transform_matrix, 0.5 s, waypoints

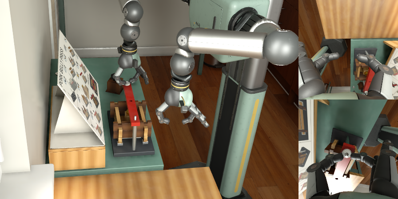R 429 -75 167, 1 0 -100, -99 -13 -1, 16, tips 0 -21 130, 23 89 140, 0 13 131, -23 78 145. L 413 307 222, 0 0 -100, 93 -36 0, 41, tips 0 30 129, 23 -102 129, 0 -29 131, -23 -100 131. Base. Camera 1033 1304 1078, -38 -74 -55, -91 42 6
right matrix: 0.133 -0.991 0.005 0.429 -0.991 -0.133 0.003 -0.075 -0.002 -0.005 -1.000 0.167; gripper: 0.016; thumb: 0.000 -0.021 0.130; index: 0.023 0.089 0.140; middle: 0.000 0.013 0.131; ring: -0.023 0.078 0.145
left matrix: 0.357 0.934 -0.003 0.413 0.934 -0.357 0.000 0.307 -0.001 -0.003 -1.000 0.222; gripper: 0.041; thumb: 0.000 0.030 0.129; index: 0.023 -0.102 0.129; middle: 0.000 -0.029 0.131; ring: -0.023 -0.100 0.131
base: 0.000 0.000 0.000

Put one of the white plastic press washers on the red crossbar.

right matrix: 0.133 -0.991 0.005 0.429 -0.991 -0.133 0.003 -0.075 -0.003 -0.005 -1.000 0.167; gripper: 0.017; thumb: 0.000 -0.022 0.130; index: 0.023 0.090 0.139; middle: 0.000 0.014 0.130; ring: -0.023 0.079 0.145
left matrix: 0.357 0.934 -0.003 0.413 0.934 -0.357 0.001 0.307 0.000 -0.003 -1.000 0.222; gripper: 0.042; thumb: 0.000 0.031 0.129; ring: -0.023 -0.103 0.129
